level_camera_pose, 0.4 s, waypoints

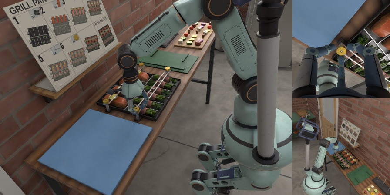R -108 622 717, 0 100 0, 27 0 96, 36, tips 0 -26 146, 23 13 147, -22 13 146. Base. Camera 692, -6 62 78, 100 10 0
R473655429500600500527500596036t500500500i500500500m500500500 B500500500

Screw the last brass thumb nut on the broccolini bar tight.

R473656429500600500499500600037t500500499m500501500
